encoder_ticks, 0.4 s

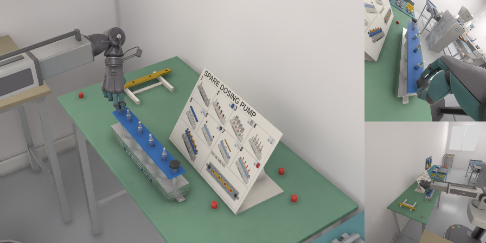R joints -8 90 171 -31 -111 121, 656 -13 142, 1 0 -100, -48 -88 0, 30, tips 14 22 122, 24 67 123, 6 67 123, -9 28 64, -18 31 56. Torso joints 694. Base. Camera 147 -1387 1220, 38 68 -63, 87 -49 -1
1956,3070,171,1694,790,3429,30,14,22,122,24,67,123,6,67,123,-9,28,64,-18,31,56,694,0,0,2048

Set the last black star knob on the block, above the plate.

1945,3070,147,1655,868,3304,43,14,18,122,24,76,123,6,77,123,-8,28,68,-17,31,61,694,0,0,2048
